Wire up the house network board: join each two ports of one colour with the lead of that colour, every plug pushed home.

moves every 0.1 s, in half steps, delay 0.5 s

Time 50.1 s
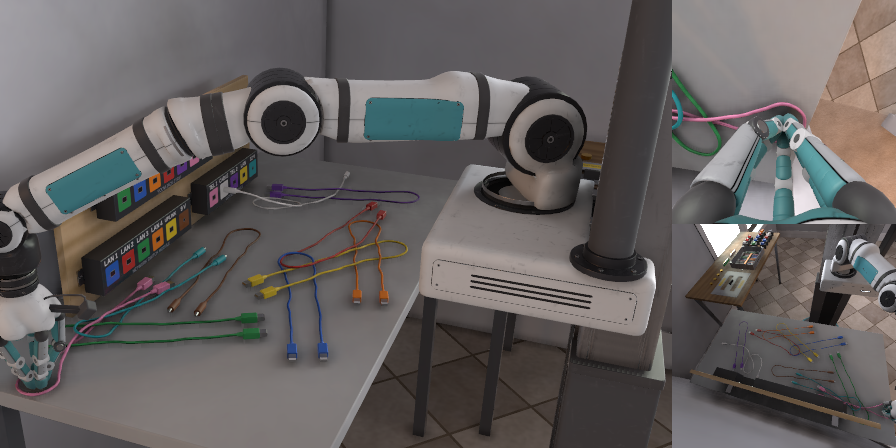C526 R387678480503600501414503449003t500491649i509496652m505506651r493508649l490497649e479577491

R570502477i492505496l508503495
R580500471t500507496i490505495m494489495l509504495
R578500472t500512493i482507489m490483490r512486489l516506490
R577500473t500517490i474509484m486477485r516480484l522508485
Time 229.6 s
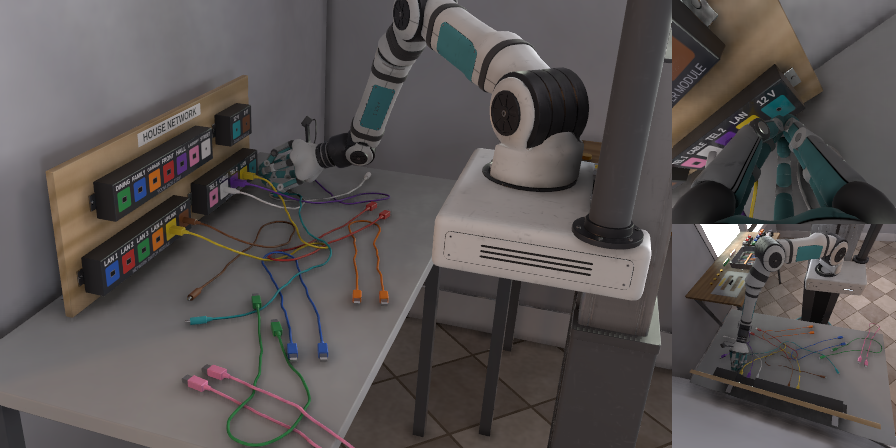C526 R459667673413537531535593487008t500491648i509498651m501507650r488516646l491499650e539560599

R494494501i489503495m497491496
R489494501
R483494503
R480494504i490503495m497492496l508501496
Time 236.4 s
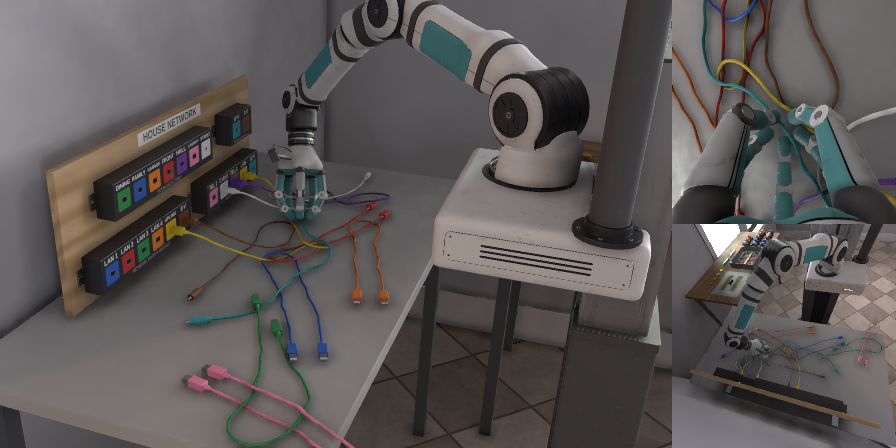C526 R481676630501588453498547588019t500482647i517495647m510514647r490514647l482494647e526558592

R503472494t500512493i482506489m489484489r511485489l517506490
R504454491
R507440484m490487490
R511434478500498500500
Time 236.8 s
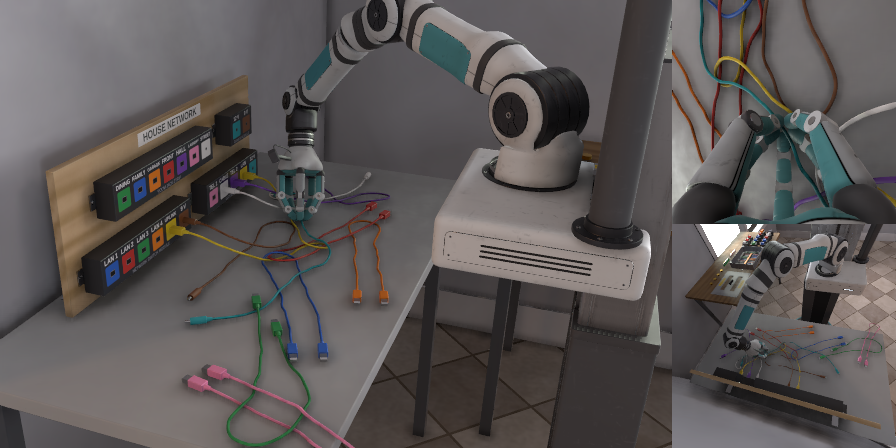C526 R481676631501588453498547588009t500487646i512496646m508510646r492510646l488496646e526559592

R518438467500496500500
R527448458500492500500
R531460449499490498500
R535470444499490498500
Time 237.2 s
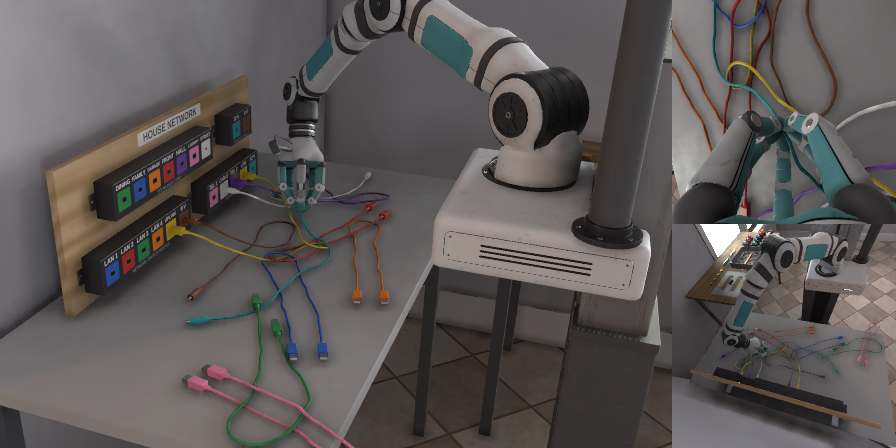C526 R481667629501588453498547588004t500490645i508497645m506507645r494507645l492496645e528552590

R538480440500488500500
R540490441498486501500
R541504443497486499500
R541516445499486498500
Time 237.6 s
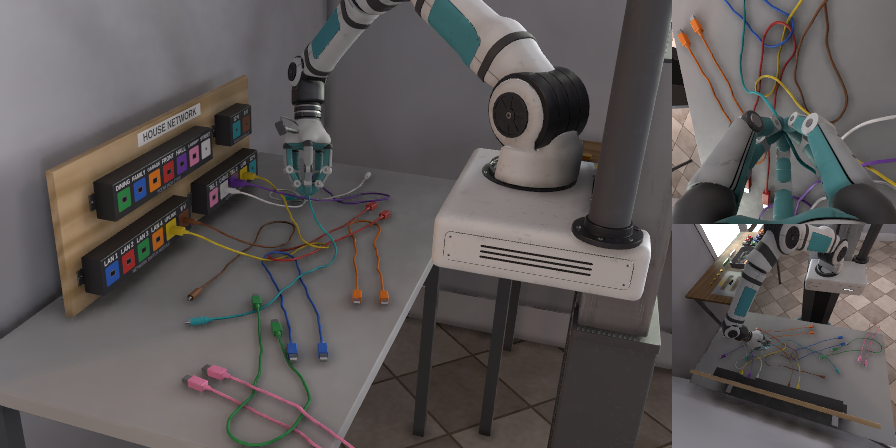C526 R487656620503588454493547588004t500490645i508497645m506507645r494507645l492496645e531537584

R541530450500486500500
R538540458500486500500
R535550464500486500500
R528556473500488500500
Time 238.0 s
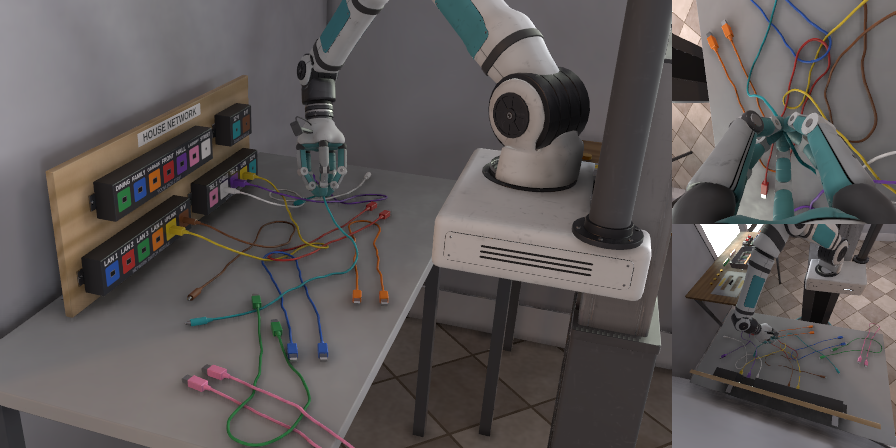C526 R495655608508588454485547587004t500490645i508497645m506507645r494507645l492496645e533528578

R518550483
R508540493
R502526499
R502516499
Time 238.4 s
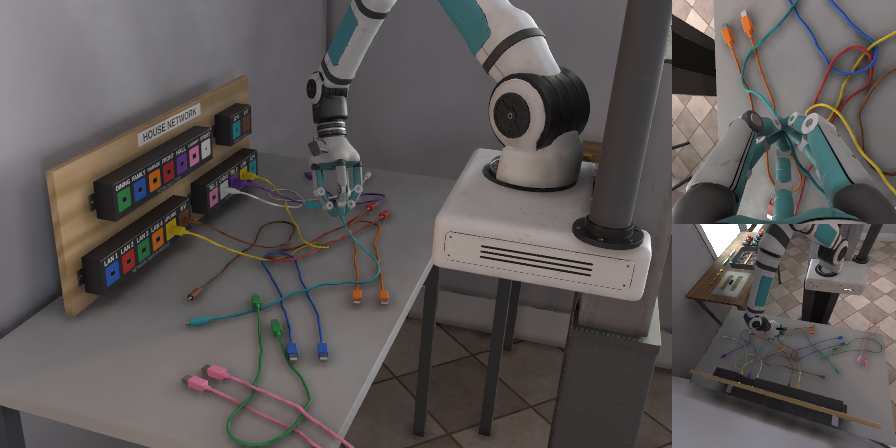C526 R503663599513588455476547585004t500490645i508497645m506507645r494507645l492496645e533527577

R502506499
hold
hold
hold
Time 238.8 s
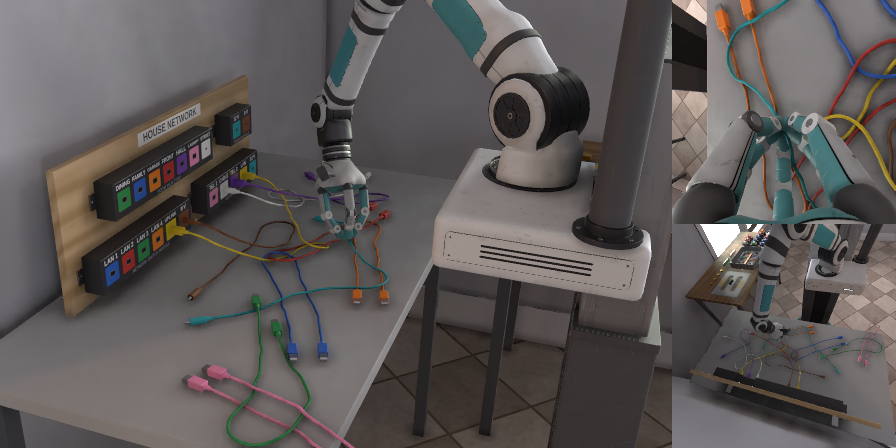C526 R505673597514588455474547584004t500490645i508497645m506507645r494507645l492496645e531532580

hold
hold
hold
R502500499
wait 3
R503500498t500508495i488504492m492490492r509489492l511505492
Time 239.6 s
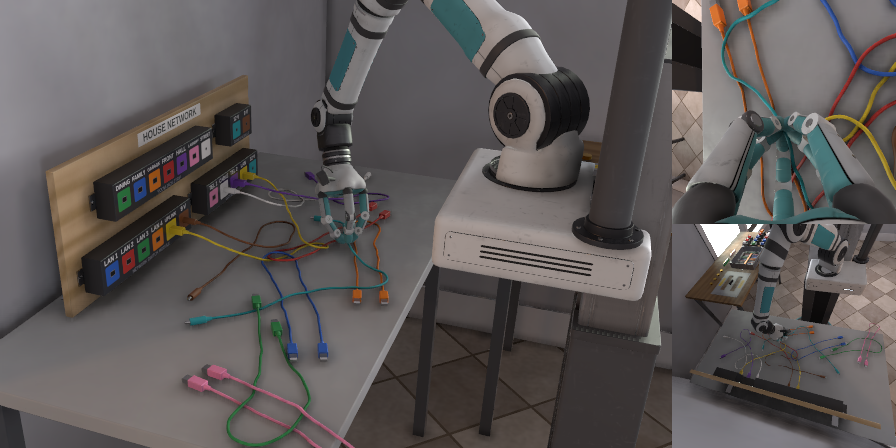C526 R506674597514588455474547584004t500490645i508497645m506507645r494507645l492496645e530533580

R504500495t500500498i498501497m498498497r503498497l501502497
R502498492t500491501i509497501m505508501r496508501l490498501
R502496492t500488502i513497502m507511502r493511502l487496503
R503492494t500490502i512497502m507511502r492511502
R504484495m505507502r495507502l493498502
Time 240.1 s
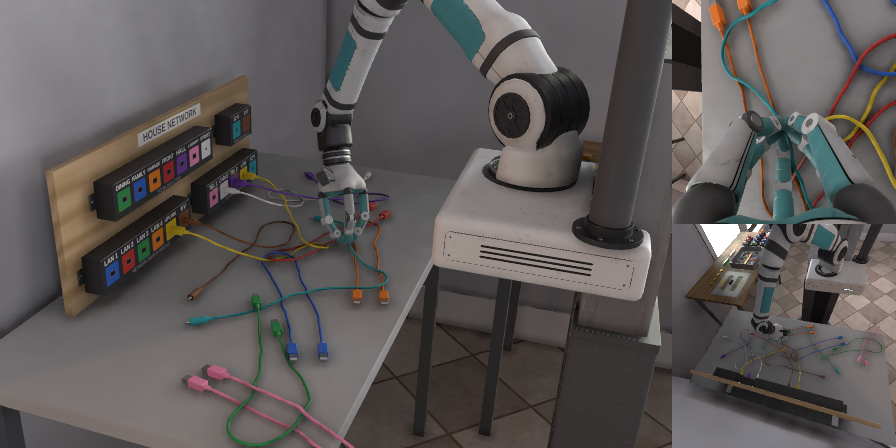C526 R506674597514588455474547584004t500489645i508497645m506507645r494507645l492496645e530533580

R503468496m502503500r498503500
R501454502
R496442521500506500500
R492440539502516499500
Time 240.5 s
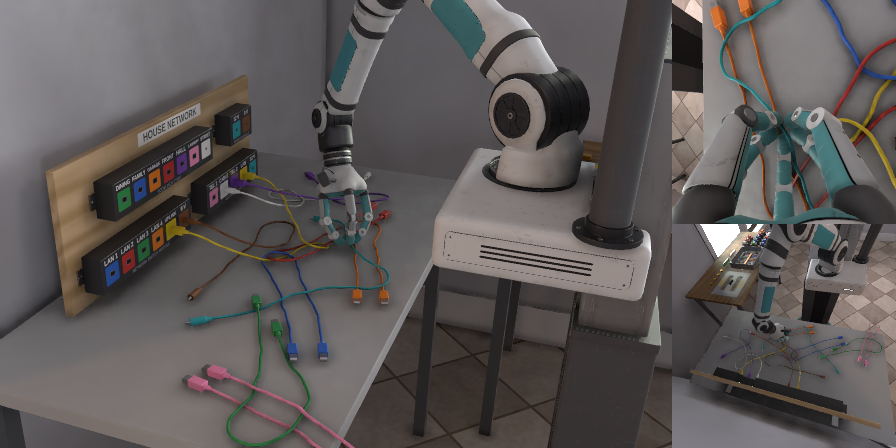C526 R506674595514588455474547584025t500479647i518494646m512516646r488516646l481494646e531532580

R490456549505538502500
R492476548507560501500
R493490545509572500500
R493498541511574499500
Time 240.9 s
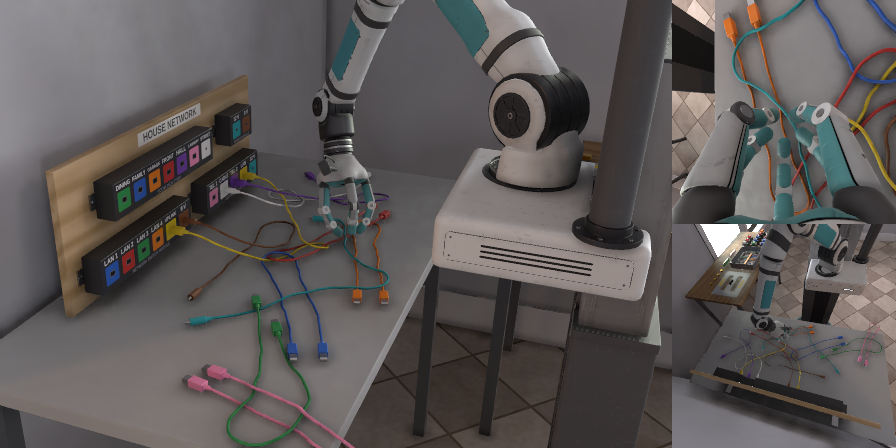C526 R506665597513588455475547585031t500477647i522493647m514519646r486519646l478493647e534527577

R494500538511572499500
R493500536510572497500
R493502536509572495500
R492502534509572495500
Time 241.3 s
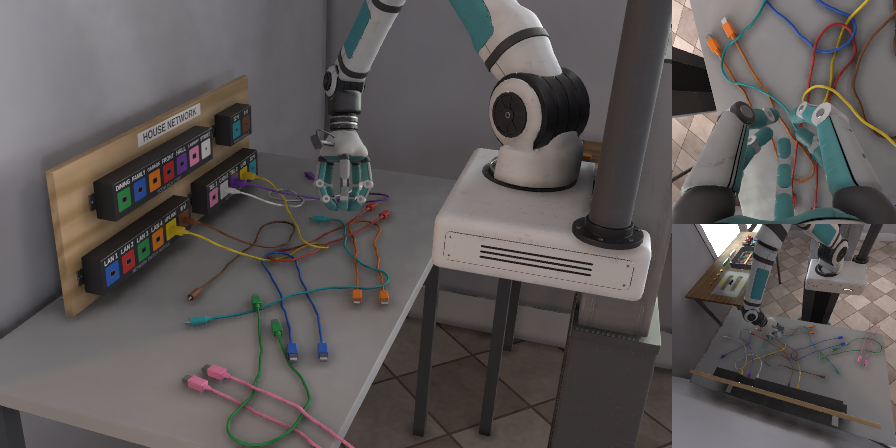C526 R503658607495591458511542590031t500477647i522493647m514519646r486519646l478493647e540523578

R493502536508574493500
R493504536505574493500
R492504534505572493500
R490504535504572491500
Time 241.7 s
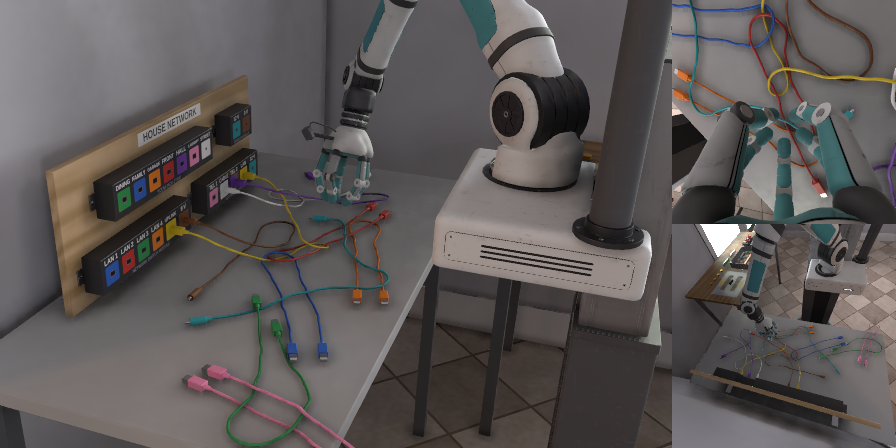C526 R501659616478594472558535573031t500477647i522493647m514519646r486519646l478493647e544521577

R490506535501572490500
R491508533501568490500
R492516527501556493500
R495524519500542496500
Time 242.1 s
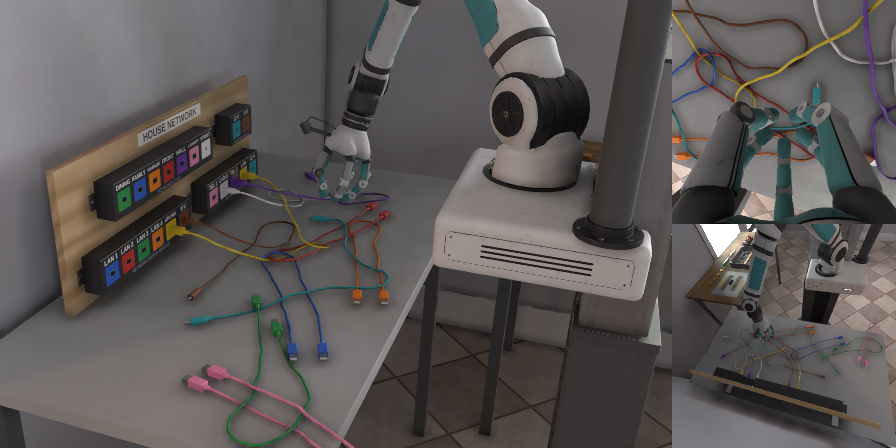C526 R498660625473596490590529532031t500477647i522493647m514519646r486519646l478493647e545520576

R499526510501524497500
R501524502
R502514499
hold
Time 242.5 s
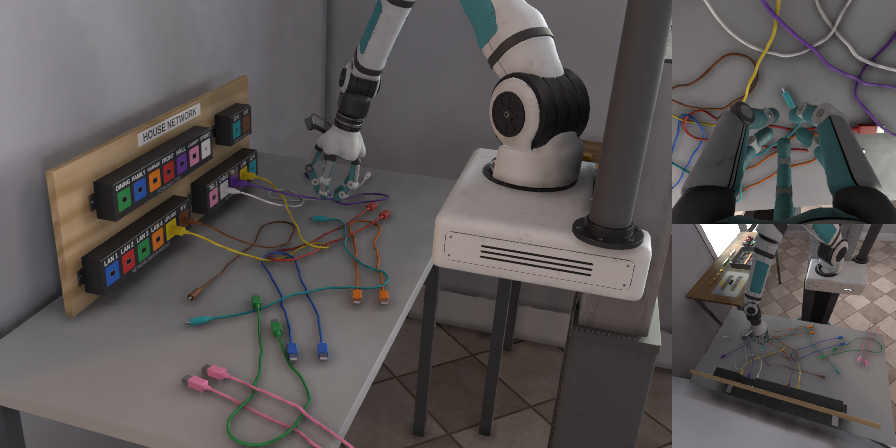C526 R496663633478598503597522486031t500477647i522493647m514519646r486519646l478493647e542522577

hold
hold
hold
R495514498500490496500
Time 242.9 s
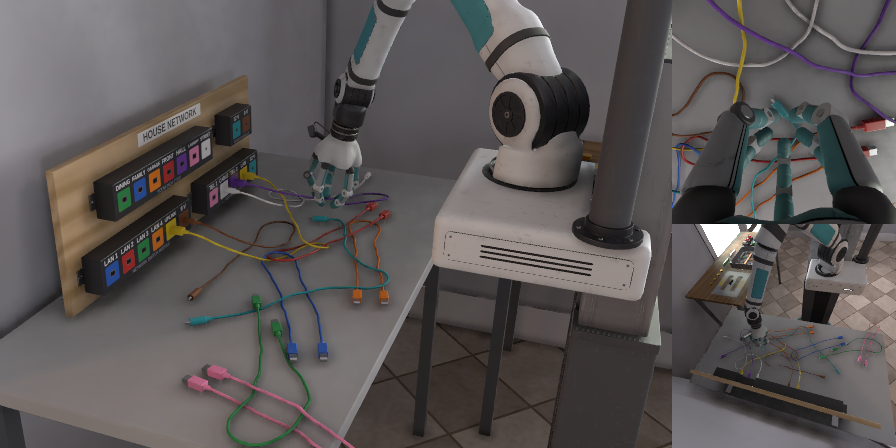C526 R496668634480598505595521476031t500477647i522493647m514519646r486519646l478493647e540525579

R488530500498482492500
R482536501497486486500
R485534502496494480500
R491526500497500483500
R497518499500500491500
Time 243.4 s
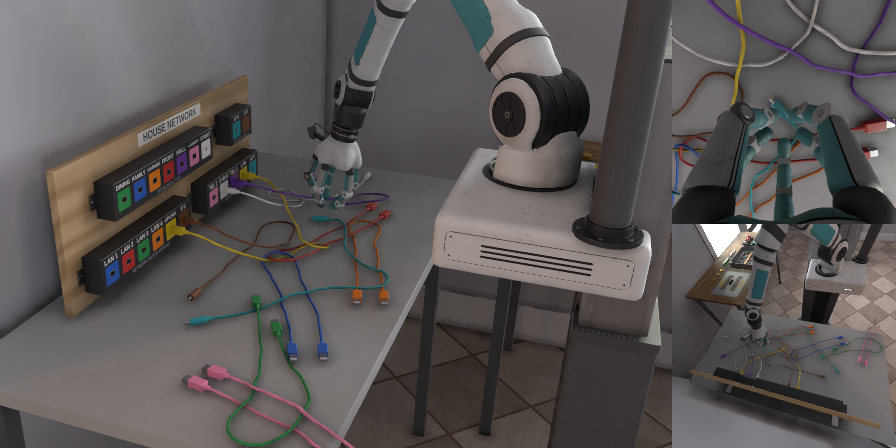C526 R495669634481598505596520478031t500477647i522493647m514519646r486519646l478493647e539526580

R499510498501500497500
R501506497
R503506498
hold
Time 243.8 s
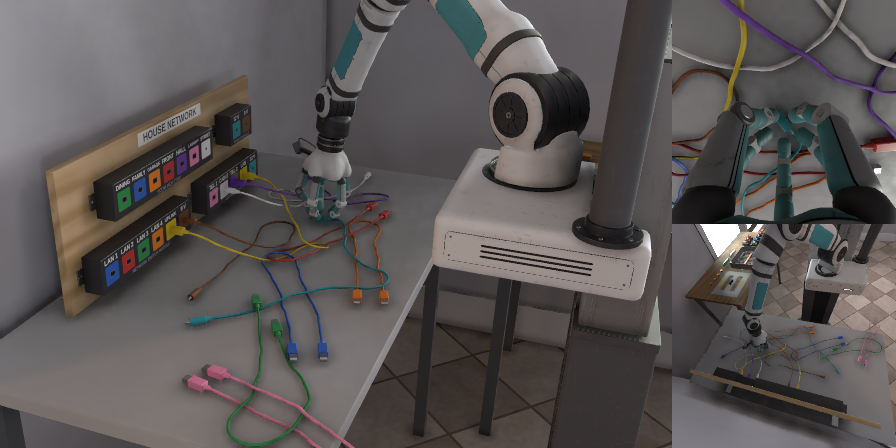C526 R492677635493600501598507484031t500477647i522493647m514519646r486519646l478493647e533534583

hold
Rm500500501r500500501
hold
Rt500501500i498501500l503501500
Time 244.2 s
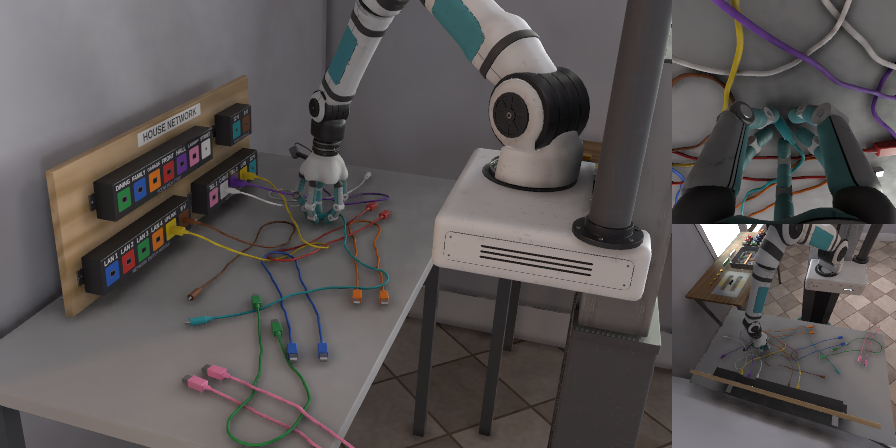C526 R492678635494600501599506484031t500476647i522493647m514519646r486519646l478493647e532535583

Ri495502500m498497501r502497501l505502500
R503502498m497497500r503497500l505502500
Ri495502500m497496500r503496500l506502500
Ri494502500m496496500r504496500l506502500
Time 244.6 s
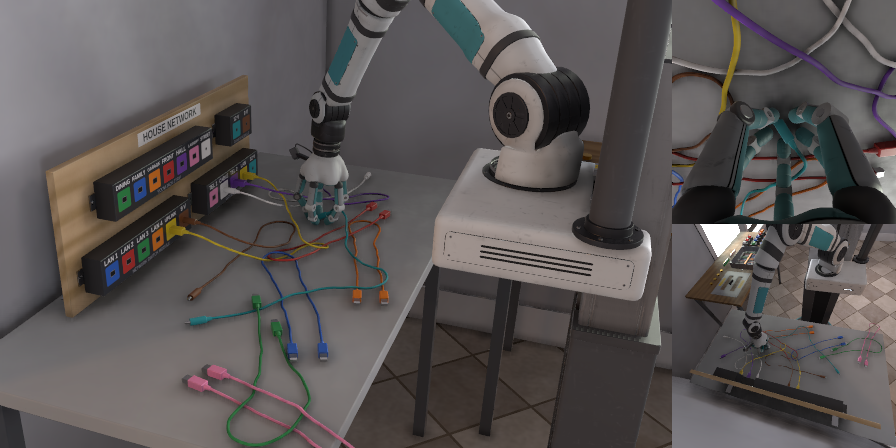C526 R492679635494600501599506484030t500477647i522493647m514518646r487518646l478493647e532535583

Rm497496500r503496500l506502500
R501502497i494502500m497496500r503496500l506502499
Ri494502500m500501500r501500500l502500499
Rt500502499i497500498m498499499r501499499l503501498
